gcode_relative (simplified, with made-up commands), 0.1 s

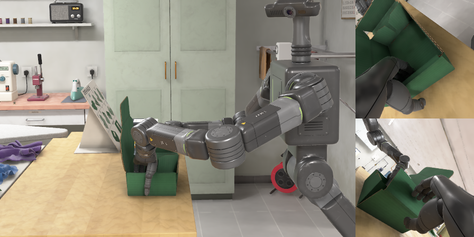R 472 -197 86, 35 76 -55, 3 58 82, 48, tips 15 15 124, 21 79 125, 4 78 125, -12 79 122, -28 81 109. L 501 85 22, 11 10 -99, 6 99 11, 46, tips 15 -16 125, 21 -77 126, 4 -77 125, -12 -77 122, -27 -79 110. Base. Camera 436 1831 581, -2 -98 -19, -100 2 -1

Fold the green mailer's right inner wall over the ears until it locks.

T1 G91 G1 X0.7 Y9.0 Z0.1 A-1.8 B-0.8 C-1.4 S50.7
T2 G91 G1 X0.0 Y0.0 Z0.0 A0.0 B0.0 C0.0 S52.1
